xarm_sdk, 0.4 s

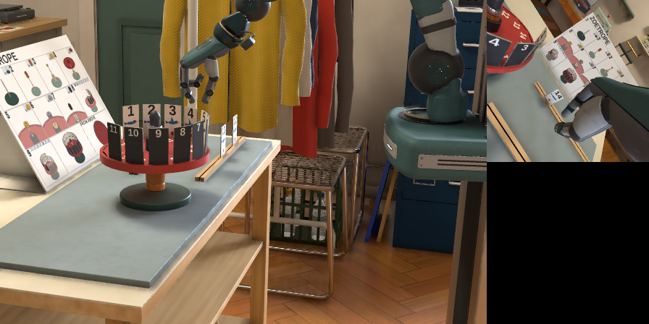R 559 -50 171, 1 -13 -99, 100 6 0, 5, tips 15 33 124, 16 61 126, 6 44 74. Camera 363 1689 541, 5 -96 -28, -100 -6 2
arm.set_servo_cartesian([559.4, -50.0, 171.0, -179.9, 7.4, 93.2])
arm.set_gripper_position(41)
arm.move_thumb(15.1, 32.8, 124.4)
arm.move_index(15.9, 61.0, 125.7)
arm.move_middle(6.3, 43.8, 74.2)

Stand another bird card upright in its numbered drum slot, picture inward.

arm.set_servo_cartesian([524.0, -144.1, 141.5, -179.8, 9.1, 83.7])
arm.set_gripper_position(39)
arm.move_thumb(15.1, 33.1, 124.4)
arm.move_index(15.8, 60.9, 125.7)
arm.move_middle(6.3, 43.8, 74.4)
